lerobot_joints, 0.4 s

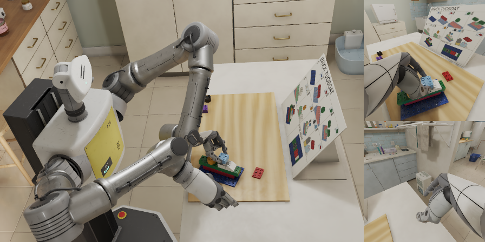R joints 125 72 -102 118 -106 66 -50, 601 -153 251, 37 43 -82, 76 -65 0, 33, tips 13 17 134, 16 85 135, 7 47 80, -11 43 71. L joints 120 39 -108 123 -100 92 13, 514 120 101, 52 -10 -85, -19 -98 0, 14, tips 15 -30 134, 18 -70 135, 7 -49 68, -11 -47 60. Torso joints 600. Camera 790 -843 1216, -29 68 -68, 95 29 -11
{"right_j1.pos": 124.8, "right_j2.pos": 72.0, "right_j3.pos": -101.7, "right_j4.pos": 117.9, "right_j5.pos": -105.8, "right_j6.pos": 65.5, "right_j7.pos": -50.0, "right_grip.pos": 32, "right_thumb_x.pos": 13.0, "right_thumb_y.pos": 16.6, "right_thumb_z.pos": 133.6, "right_index_x.pos": 16.1, "right_index_y.pos": 85.1, "right_index_z.pos": 135.3, "right_middle_x.pos": 7.0, "right_middle_y.pos": 46.8, "right_middle_z.pos": 79.7, "right_ring_x.pos": -10.9, "right_ring_y.pos": 43.5, "right_ring_z.pos": 71.1, "left_j1.pos": 119.8, "left_j2.pos": 39.5, "left_j3.pos": -107.8, "left_j4.pos": 123.0, "left_j5.pos": -100.1, "left_j6.pos": 92.2, "left_j7.pos": 12.6, "left_grip.pos": 13, "left_thumb_x.pos": 15.2, "left_thumb_y.pos": -29.6, "left_thumb_z.pos": 133.7, "left_index_x.pos": 18.1, "left_index_y.pos": -70.5, "left_index_z.pos": 135.2, "left_middle_x.pos": 7.1, "left_middle_y.pos": -48.8, "left_middle_z.pos": 67.6, "left_ring_x.pos": -10.9, "left_ring_y.pos": -46.9, "left_ring_z.pos": 60.3, "t1.pos": 599.6}

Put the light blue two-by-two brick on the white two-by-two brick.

{"right_j1.pos": 124.8, "right_j2.pos": 72.0, "right_j3.pos": -101.7, "right_j4.pos": 117.8, "right_j5.pos": -105.8, "right_j6.pos": 65.5, "right_j7.pos": -50.0, "right_grip.pos": 32, "right_thumb_x.pos": 13.4, "right_thumb_y.pos": 16.6, "right_thumb_z.pos": 133.6, "right_index_x.pos": 16.1, "right_index_y.pos": 85.2, "right_index_z.pos": 135.3, "right_middle_x.pos": 7.0, "right_middle_y.pos": 47.0, "right_middle_z.pos": 79.4, "right_ring_x.pos": -10.8, "right_ring_y.pos": 43.5, "right_ring_z.pos": 71.2, "left_j1.pos": 119.1, "left_j2.pos": 39.1, "left_j3.pos": -107.6, "left_j4.pos": 121.9, "left_j5.pos": -99.0, "left_j6.pos": 92.2, "left_j7.pos": 13.7, "left_grip.pos": 0, "left_thumb_x.pos": 20.2, "left_thumb_y.pos": -63.6, "left_thumb_z.pos": 119.7, "left_index_x.pos": 22.9, "left_index_y.pos": -37.2, "left_index_z.pos": 119.9, "left_middle_x.pos": 7.2, "left_middle_y.pos": -48.8, "left_middle_z.pos": 67.5, "left_ring_x.pos": -11.1, "left_ring_y.pos": -46.2, "left_ring_z.pos": 60.3, "t1.pos": 599.6}
